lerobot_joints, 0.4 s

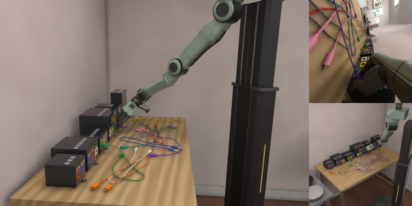R joints 59 39 22 62 -74 -165, 553 -399 50, 65 -16 -75, 37 92 12, 3, tips 25 42 148, 21 74 150, 8 54 76, -13 52 67. Torso joints 793. Base. Camera 862 1182 525, -32 -93 -20, -95 32 1
{"j1.pos": 58.7, "j2.pos": 39.1, "j3.pos": 21.9, "j4.pos": 62.3, "j5.pos": -74.2, "j6.pos": -164.9, "grip.pos": 2, "thumb_x.pos": 24.9, "thumb_y.pos": 42.2, "thumb_z.pos": 147.8, "index_x.pos": 20.9, "index_y.pos": 73.6, "index_z.pos": 150.3, "middle_x.pos": 8.3, "middle_y.pos": 54.1, "middle_z.pos": 75.6, "ring_x.pos": -13.3, "ring_y.pos": 51.6, "ring_z.pos": 67.2, "t1.pos": 792.8, "forward.pos": 0.0, "left.pos": 0.0, "turn_left.pos": 0.0}

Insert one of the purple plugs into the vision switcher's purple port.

{"j1.pos": 58.0, "j2.pos": 40.1, "j3.pos": 20.8, "j4.pos": 61.1, "j5.pos": -73.1, "j6.pos": -164.7, "grip.pos": 0, "thumb_x.pos": 26.9, "thumb_y.pos": 79.7, "thumb_z.pos": 129.8, "index_x.pos": 28.9, "index_y.pos": 33.6, "index_z.pos": 130.4, "middle_x.pos": 8.3, "middle_y.pos": 54.2, "middle_z.pos": 75.6, "ring_x.pos": -13.4, "ring_y.pos": 51.6, "ring_z.pos": 67.1, "t1.pos": 792.7, "forward.pos": 0.1, "left.pos": 0.0, "turn_left.pos": 0.0}
